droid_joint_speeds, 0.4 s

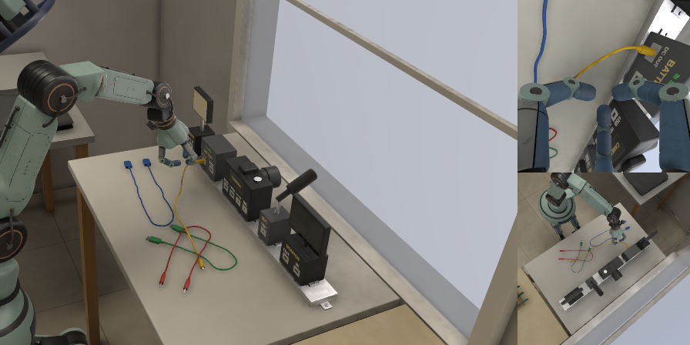R joints -29 7 97 -21 44 43, 513 214 96, 39 4 -92, 92 -6 39, 21, tips 0 -19 133, 16 10 133, -16 10 133. Torso joints 64. Base. Camera 25 -1316 1071, 37 77 -53, 92 -37 10

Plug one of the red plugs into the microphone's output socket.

[0.34, -0.24, 0.24, 0.24, 0.03, 0.52, 0.85, 0.000, 0.000, 0.000, 0.000, 0.000, 0.000, 0.000, 0.000, 0.000, 0.000, 0.000, 0.000, 0.000]
